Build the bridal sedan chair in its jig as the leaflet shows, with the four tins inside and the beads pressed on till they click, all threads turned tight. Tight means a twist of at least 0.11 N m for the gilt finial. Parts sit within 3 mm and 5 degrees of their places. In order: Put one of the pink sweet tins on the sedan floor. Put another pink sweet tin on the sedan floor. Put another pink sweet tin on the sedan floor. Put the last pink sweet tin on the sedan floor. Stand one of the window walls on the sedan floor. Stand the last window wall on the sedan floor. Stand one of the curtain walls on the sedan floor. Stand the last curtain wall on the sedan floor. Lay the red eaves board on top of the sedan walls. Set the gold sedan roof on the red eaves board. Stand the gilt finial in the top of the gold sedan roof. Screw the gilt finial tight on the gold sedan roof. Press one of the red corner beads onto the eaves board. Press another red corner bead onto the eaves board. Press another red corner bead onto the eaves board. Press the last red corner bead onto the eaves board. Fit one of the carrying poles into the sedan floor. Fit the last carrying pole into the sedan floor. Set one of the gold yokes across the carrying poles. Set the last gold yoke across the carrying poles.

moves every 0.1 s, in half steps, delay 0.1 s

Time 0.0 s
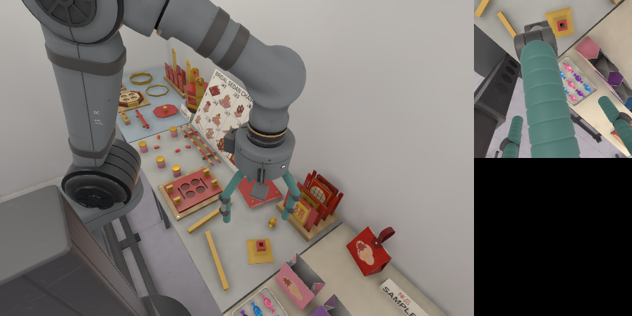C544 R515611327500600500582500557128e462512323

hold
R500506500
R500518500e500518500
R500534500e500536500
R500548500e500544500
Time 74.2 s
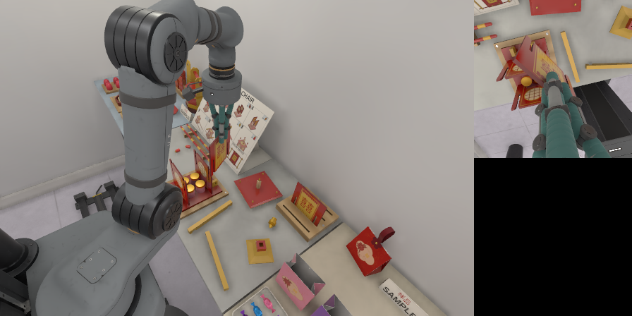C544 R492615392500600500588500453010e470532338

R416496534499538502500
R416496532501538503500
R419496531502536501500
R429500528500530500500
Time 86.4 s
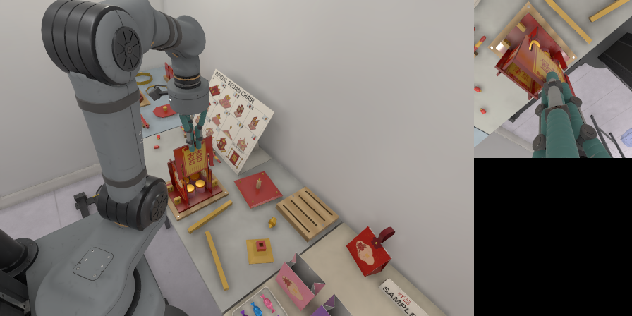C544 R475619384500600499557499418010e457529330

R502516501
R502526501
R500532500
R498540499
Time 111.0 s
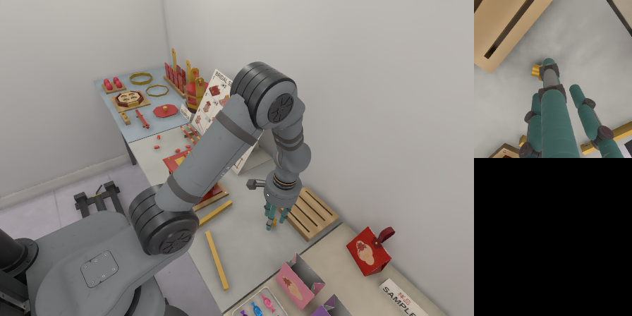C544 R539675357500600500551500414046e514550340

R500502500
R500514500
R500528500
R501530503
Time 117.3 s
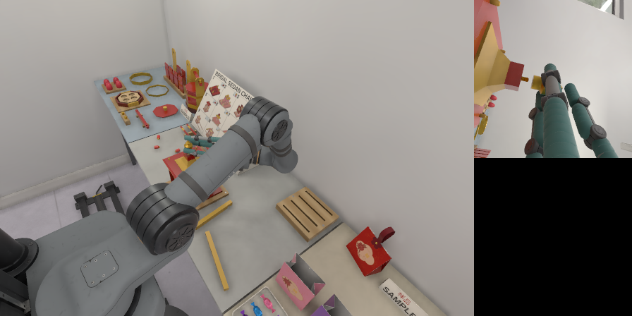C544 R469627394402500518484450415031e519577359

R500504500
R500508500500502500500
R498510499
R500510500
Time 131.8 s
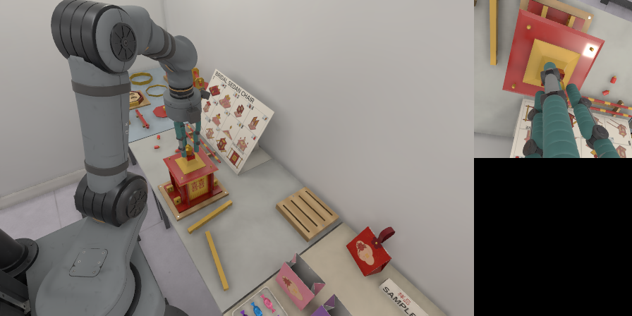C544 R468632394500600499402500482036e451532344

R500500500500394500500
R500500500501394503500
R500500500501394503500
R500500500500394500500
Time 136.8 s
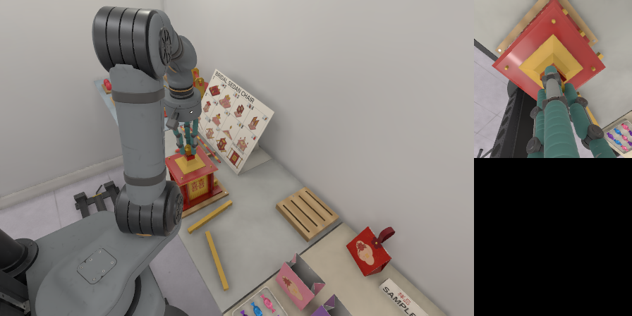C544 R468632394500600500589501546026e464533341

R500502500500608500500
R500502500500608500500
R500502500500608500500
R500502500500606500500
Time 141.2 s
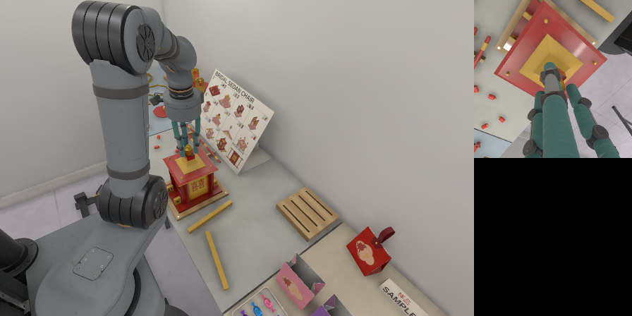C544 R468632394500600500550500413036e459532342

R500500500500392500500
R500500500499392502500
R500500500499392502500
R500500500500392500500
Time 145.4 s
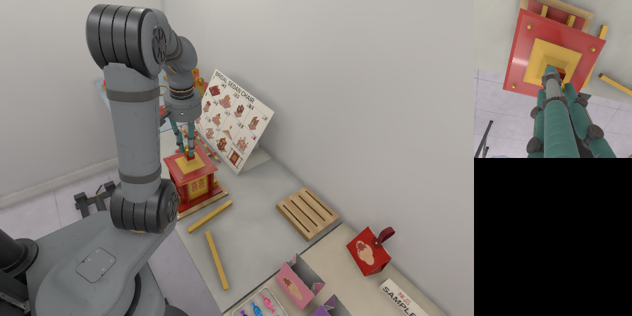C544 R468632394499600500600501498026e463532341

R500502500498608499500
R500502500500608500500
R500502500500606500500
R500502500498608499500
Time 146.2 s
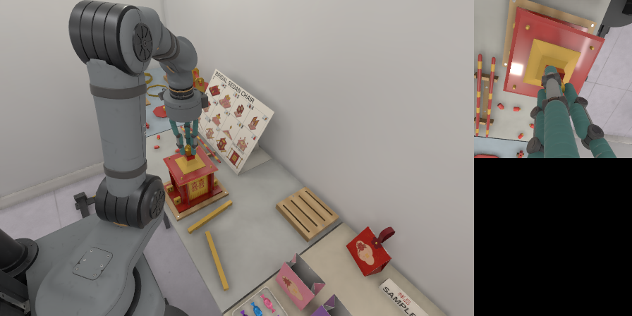C544 R468632394499600500495500400026e457532343

R500500500498606499500
R500500500498608499500
R500500500498608499500
R500500500500608500500
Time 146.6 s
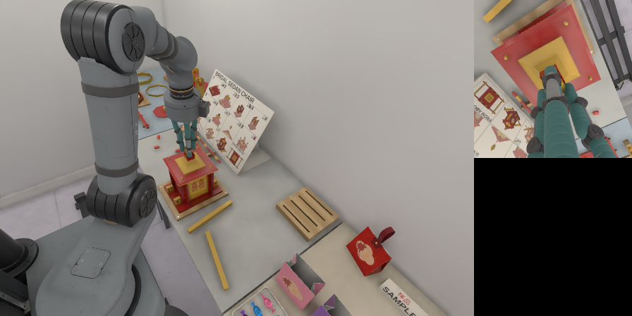C544 R468632394499600499425499434026e454532344

R500500500500608500500
R500500500498606499500
R500500500498596499500
R500500500500580500500
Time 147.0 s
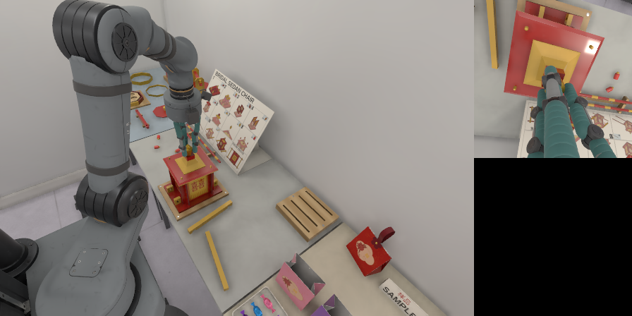C544 R468632394499600499400499507026e451532345

R500500500500560500500
R500500500500540500500
R500500500500520500500
hold
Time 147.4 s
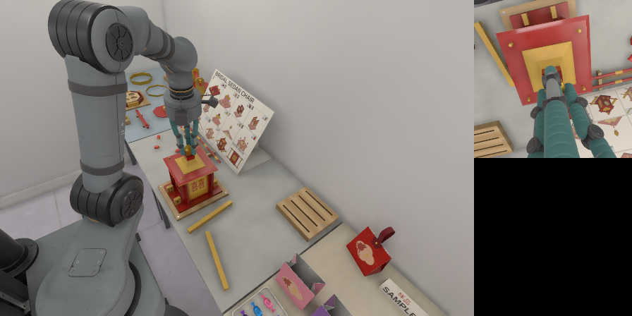C544 R468632394499600500411500545026e449532345

hold
R500500500500500500510
hold
hold
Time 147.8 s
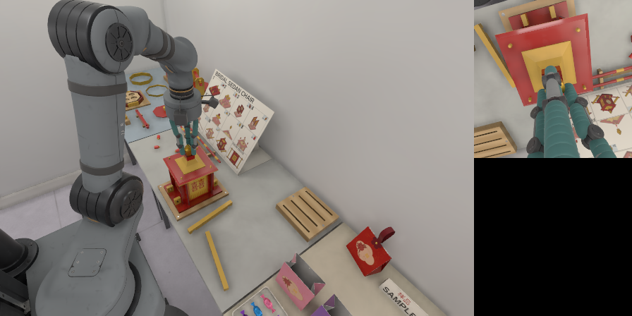C544 R468632394499600500411500546028e449532345

hold
R500500500500494500500
R500500500500476500500
R500500500500452500500
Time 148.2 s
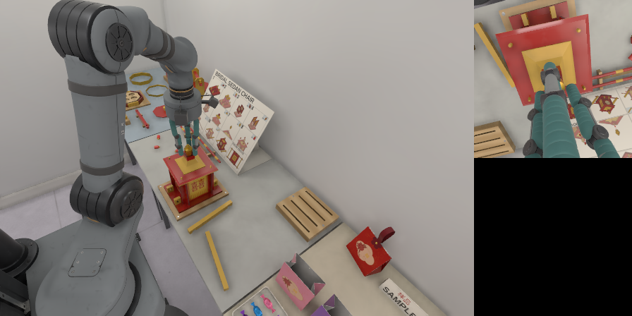C544 R468632394499600500410500543036e449532345

R502500501500430500500
R502500501500414500500
R500500500500406500500
R498500499500406500500
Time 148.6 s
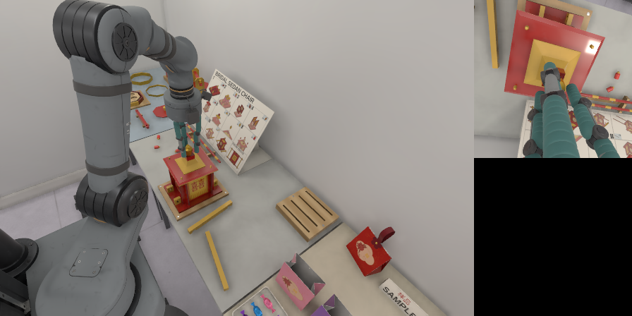C544 R468632394500600499401500489036e451532345

R500500500500406500500
R500500500500406500500
R500500500501406503500
R500500500501406503500
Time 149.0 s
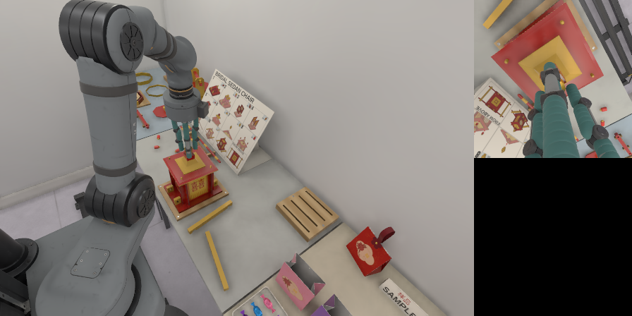C544 R468632394500600499431500427036e453532344

R500500500500406500500
R500500500500408500500
R500500500500418500500
R500500500500430500500
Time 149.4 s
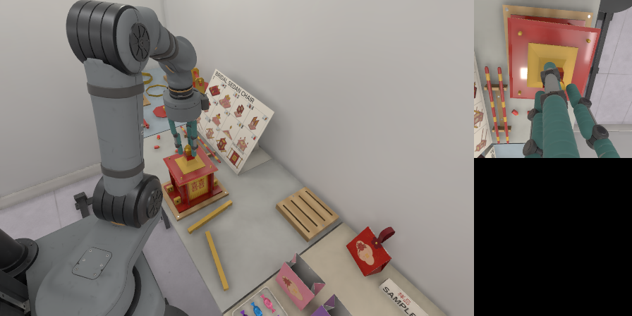C544 R468632394500600499493499400036e456532343

R500500500499448502500
R500500500499466502500
R500500500502482501500
hold
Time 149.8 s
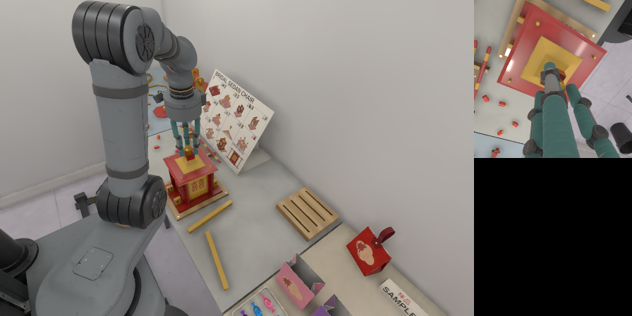C544 R468632394500600499527499404036e458532343

R500500500500500500500
R500500500500502500486
hold
R500500500500500500500
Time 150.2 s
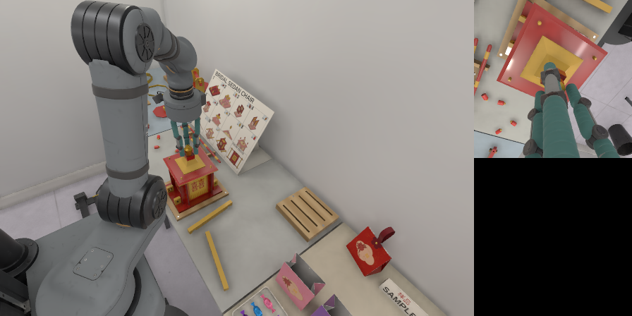C544 R468632394500600500528500404033e458532343

hold
hold
hold
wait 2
R500500500500504500500
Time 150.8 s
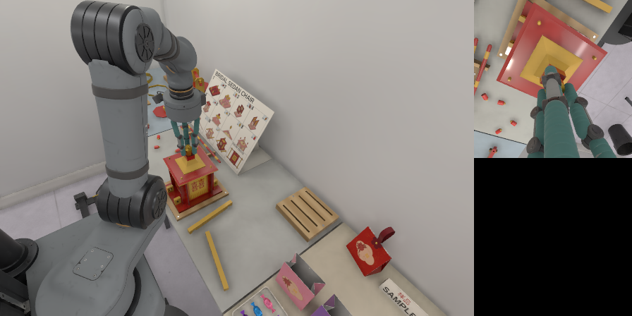C544 R468632394500600500528500404026e458532343

R500500500500524500500
R500500500500550500500
R500500500500574500500
R500500500498590499500
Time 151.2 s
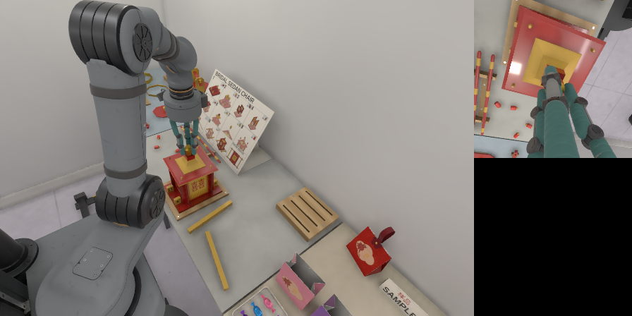C544 R468632394500600500503500400026e457532343

R500500500498596499500
R500500500500598500500
R500500500500598500500
R500500500500596500500
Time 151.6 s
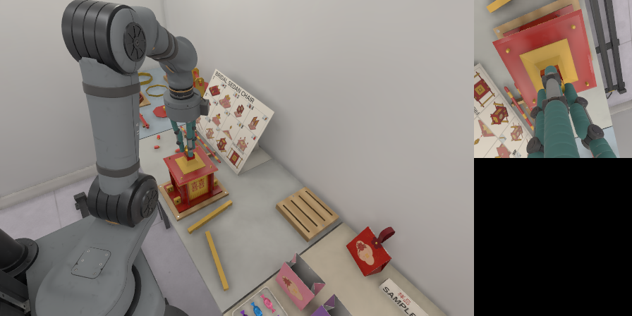C544 R468632394500600500437499423026e454532344

R500500500500578500500
R500500500500558500500
R500500500500550500500
R500500500498548499500
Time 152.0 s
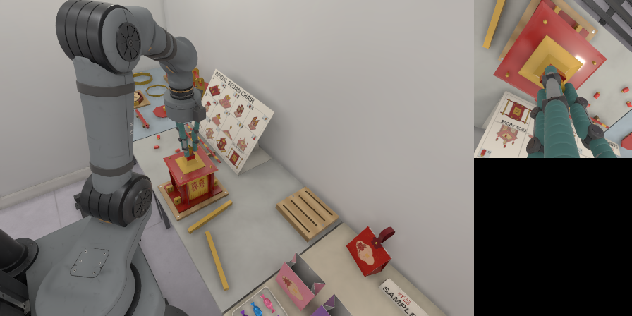C544 R468632394499600500406499466026e452532344

R500500500498548499500
R500500500500550500500
R500500500500550500500
R500500500500548500500
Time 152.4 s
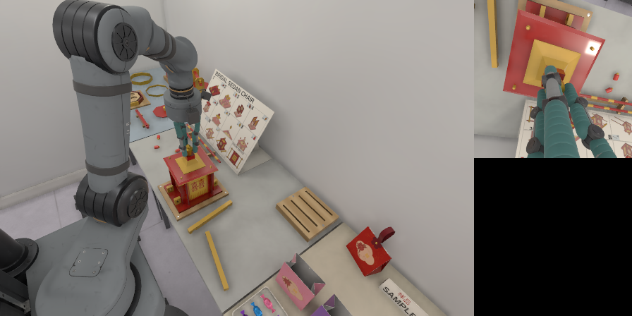C544 R468632394500600499400500501026e451532345

R500500500500548500500
R500500500500548500500
R500500500500540500500
R500500500500532500500
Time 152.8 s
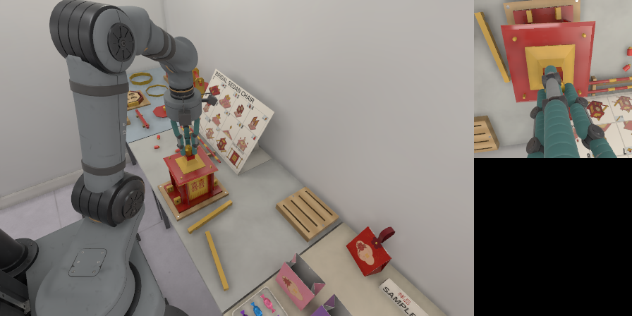C544 R468632394499600500406500535026e450532345

R500500500500518500500
hold
hold
R500500500500502500510
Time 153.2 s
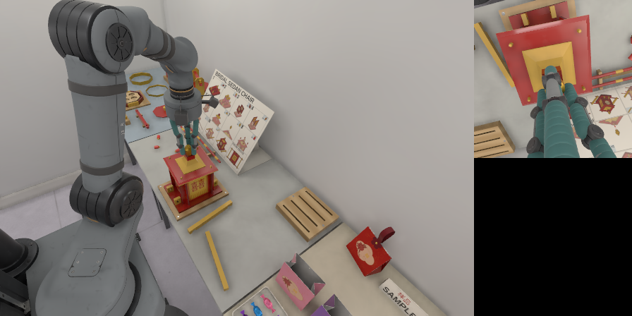C544 R468632394499600500410500544026e449532345

hold
hold
hold
R500500500500496500500
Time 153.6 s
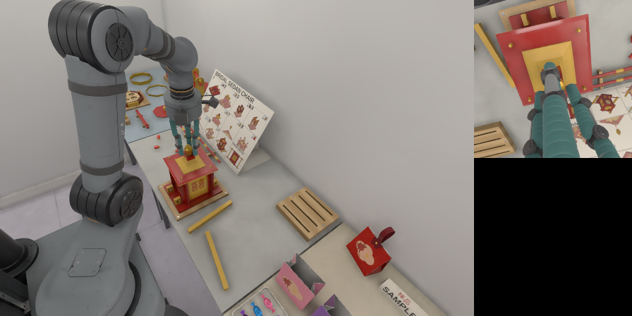C544 R468632394499600500411499545036e449532345

R500500500500476500500
R500500500500452500500
R500500500500430500500
R500500500500416500500
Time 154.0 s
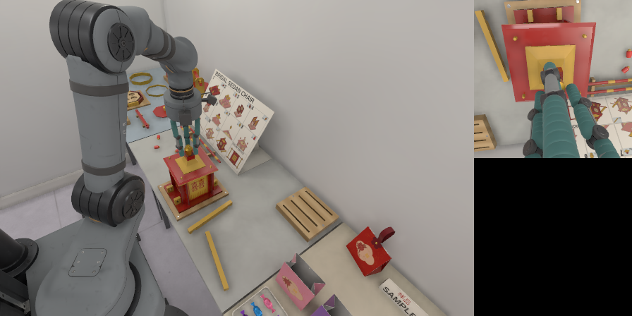C544 R468632394499600500403500522036e450532345

R500500500500410500500
R500500500500408500500
R500500500500408500500
R500500500500410500500
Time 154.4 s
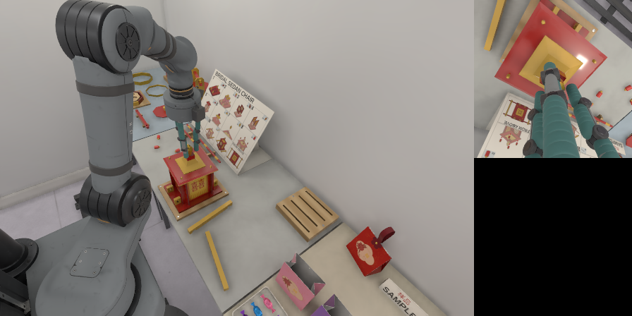C544 R468632394500600499410500457036e452532345

R500500500502418501500
R500500500501430503500
R501500498499450502500
R500500500500468500500
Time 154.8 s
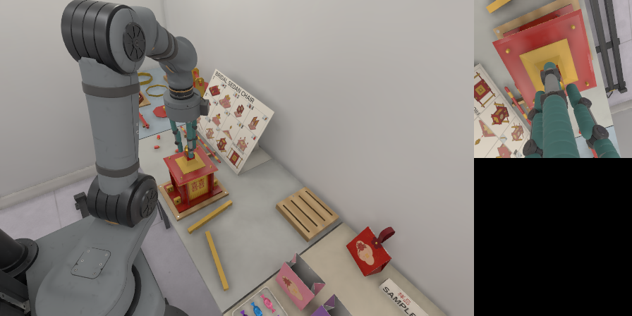C544 R468632394500600499447499415036e454532344

R500500500500484500500
R500500500500494500500
R500500500
R500500500500500500485
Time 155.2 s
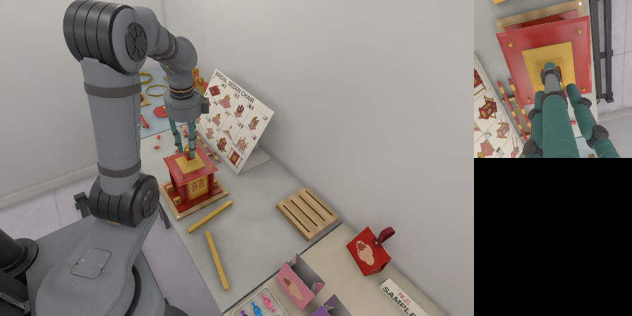C544 R468633394500600499457499410036e455532344

hold
hold
hold
hold
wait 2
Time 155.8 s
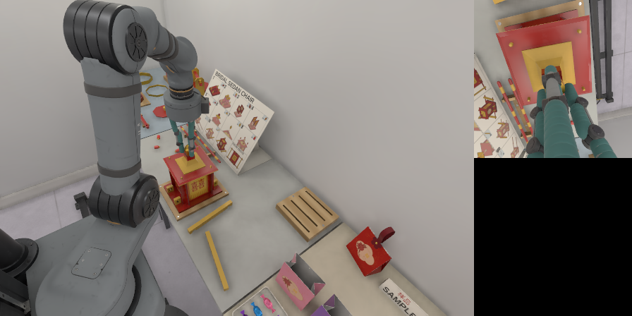C544 R468632394500600499457499410027e455532344

R500500500
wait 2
R500500500500504500500
R500500500500526500500
R500500500500552500500
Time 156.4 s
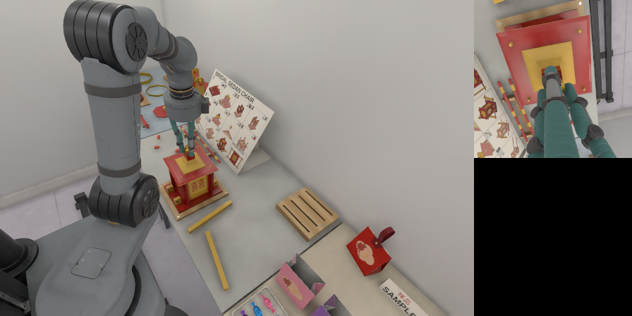C544 R468633394500600499456499410026e455532344

R500500500500576500500
R500500500500588500500
R500500500500578500500
R500500500498560499500
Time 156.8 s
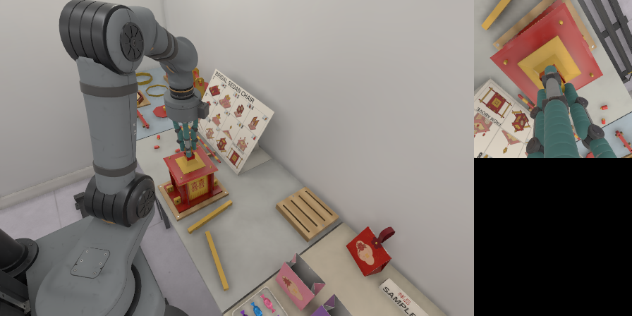C544 R468632394499600500419499442027e453532344

R500500500498552499500
R500500500500550500500
R500500500500550500500
R500500500500548500500
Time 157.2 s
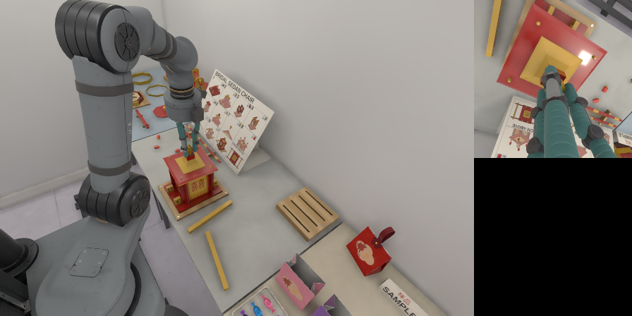C544 R468632394499600499402499479026e452532345

R500500500500548500500
R500500500500550500500
R500500500498550499500
R500500500498548499500
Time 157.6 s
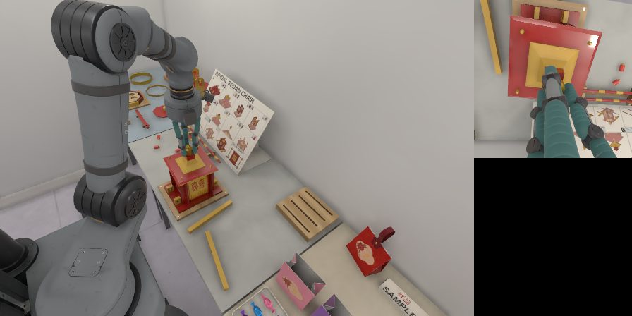C544 R468632394499600500401499515026e450532345

R500500500500540500500
R500500500500532500500
R500500500500520500500
R500500500
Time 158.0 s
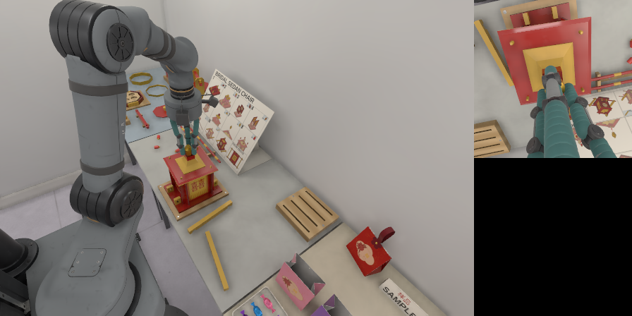C544 R468632394499600499410499543026e449533345

hold
hold
R498500499500494500500
R499500497500488500500
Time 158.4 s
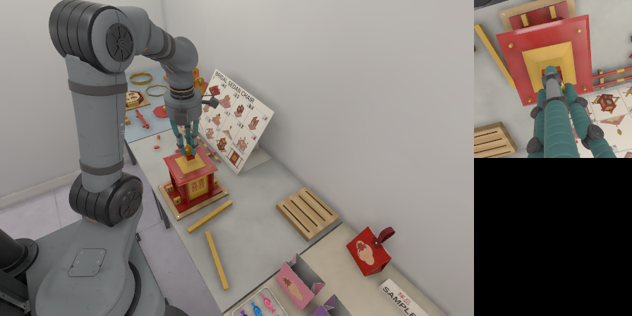C544 R468633394499600499411500546025e449533345

R499500497501490498500
R500500500
hold
hold
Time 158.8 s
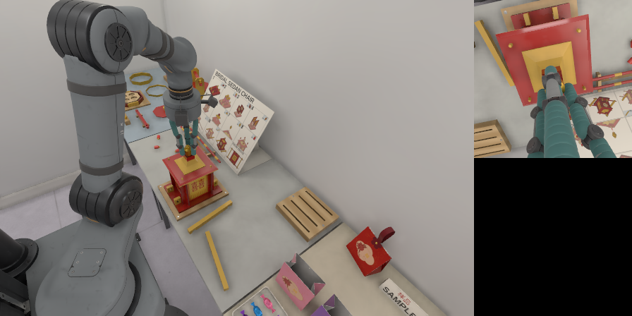C544 R467633394500600499409500541026e449532345

R500500500500500500512
hold
hold
hold
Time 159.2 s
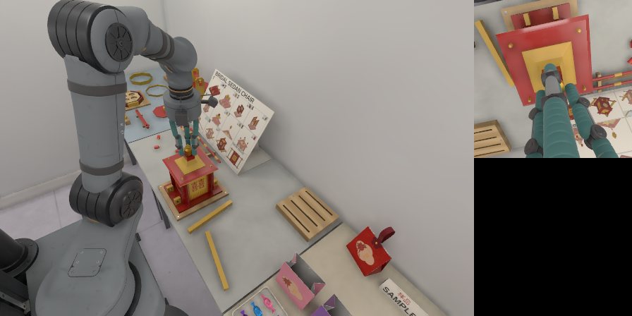C544 R467633394500600499409500541036e449532345

hold
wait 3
R500476500
R500454500500498500494
R499452504500494500500
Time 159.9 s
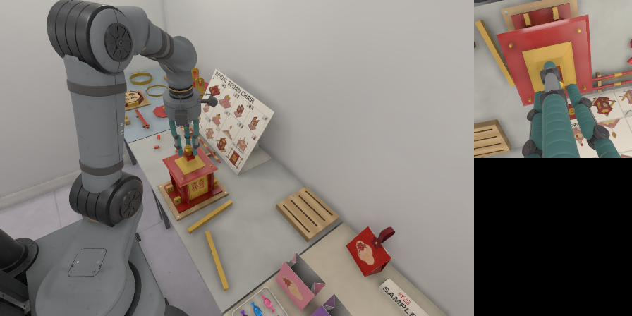C544 R467631394500600499409500541038e449532344

R497464509500490500500
R491480520500480500500
R486492527500470500500
R485496531500464500500
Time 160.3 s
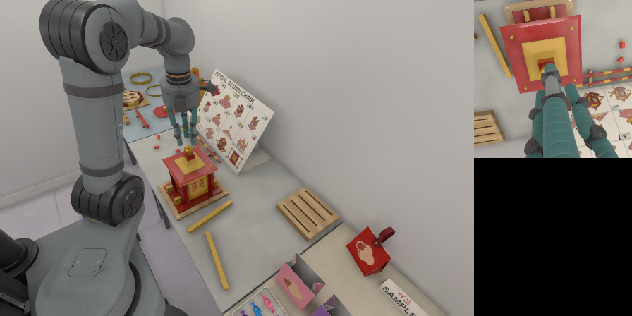C544 R467623396500600500406500533032e448532343

R485496531500464500500
R484496533500462500500
R484498533500462500500
R484498533500462500500
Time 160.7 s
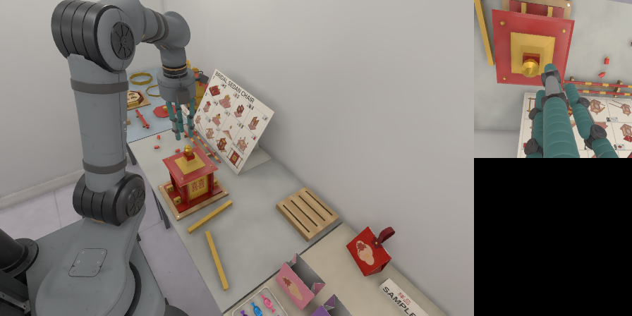C544 R463622403500600499400500506032e449533348

R484498533501464503500
R484498533502464501500
R484498533500462500500
R482498532500462500500
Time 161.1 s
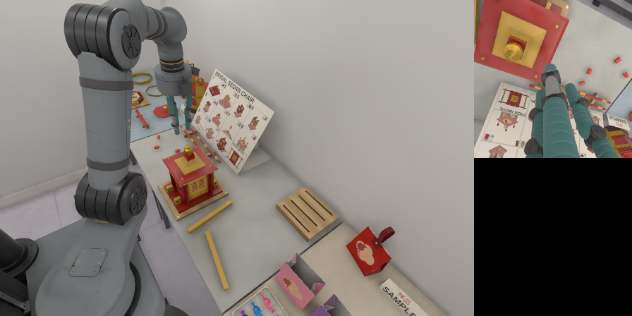C544 R460621410500600499402500478032e449536354

R482500532502464501500
R484502533502464501500
R484506533502462501500
R484512533500462500500
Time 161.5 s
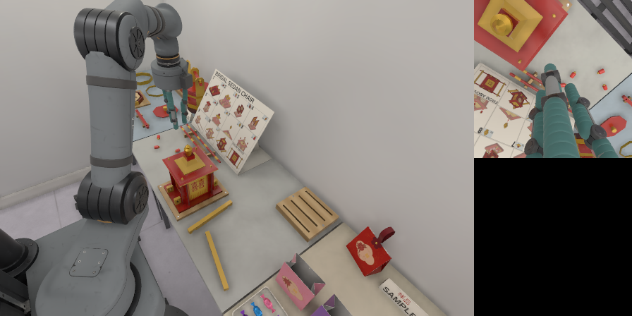C544 R456621417500600499412500452032e449539360

R484518533500462500500
R484526533502462501500
R483532534502464501500
R483538534502464501500
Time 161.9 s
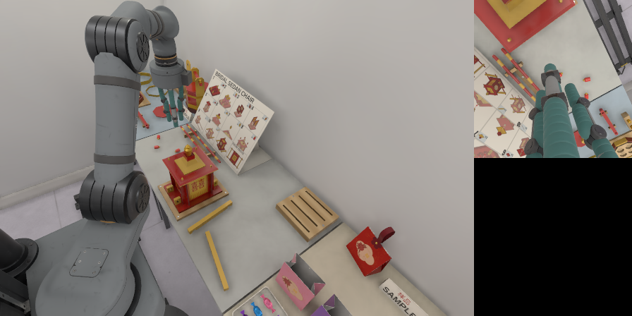C544 R453625424500600499430499429032e448543366

R484546533500462500500
R484554533502462501500
R484560533502464501500
R484568533502464501500
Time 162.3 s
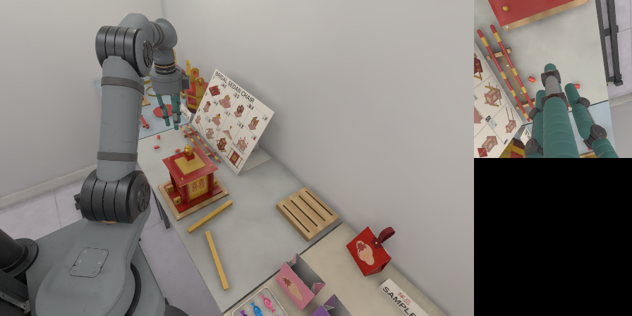C544 R449635431500600499452499412032e447549374

R483574534502462501500
R484578533502462501500
R484578533502464501500
R486580533502464501500
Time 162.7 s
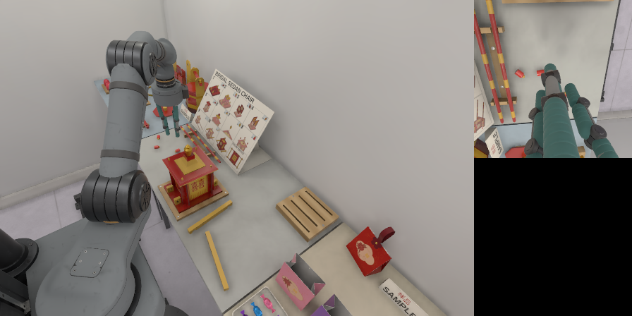C544 R446651438500600499479499402032e446559382

R485580535502462501500
R486580533502464501500
R485574529503468499500
R488562521503478499500
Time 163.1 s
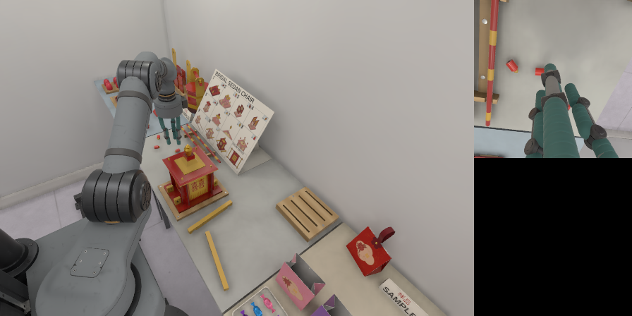C544 R442668445500600499506499400032e444574390

R493546513502486501500
R500524506
hold
hold
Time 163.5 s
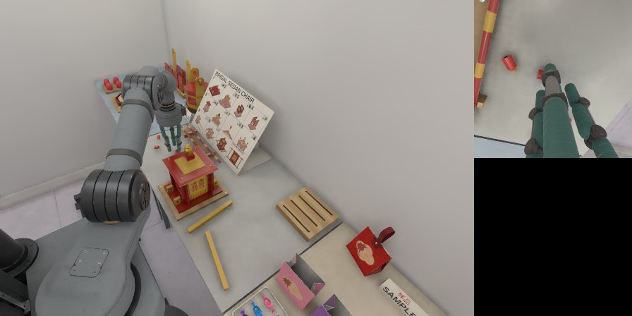C544 R441678448500600499518499402032e443583393

hold
R499516502
R499530502
R500534500
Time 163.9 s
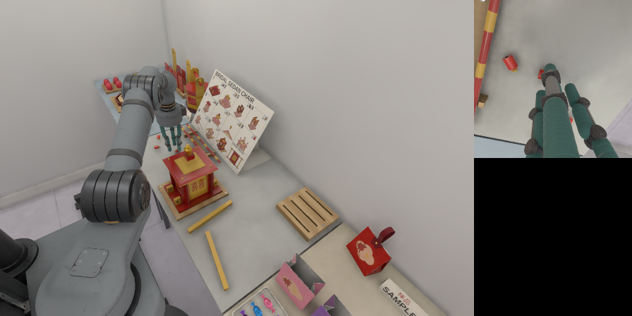C544 R441679448500600499518499402032e443583394

R500526500
R500516500502500501500
hold
hold
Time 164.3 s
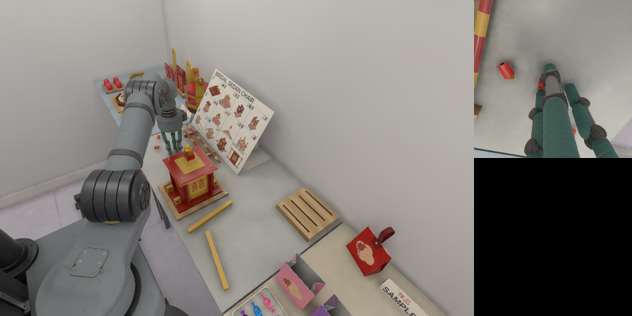C544 R441685448500600500518500402032e443587394

R500498500500500500477
hold
R502500501
hold
